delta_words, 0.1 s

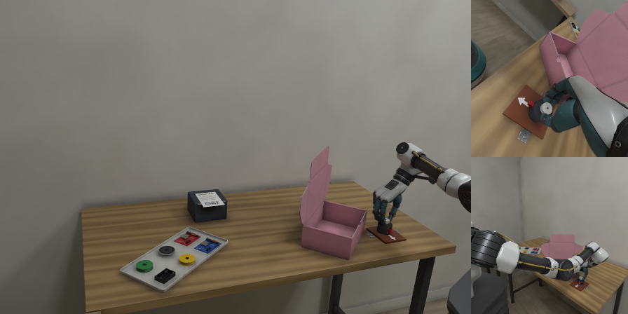R 550 655 1343, 0 100 0, -91 0 -41, 18, tips 15 30 124, 24 63 125, 6 63 125, -10 40 64, -21 39 58. Base. Camera 1510, 1 32 95, 100 -4 0

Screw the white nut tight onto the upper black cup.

R away 1 cw 8 close 16t501514496i499492498m499494498r500500497l501501497 B500500500
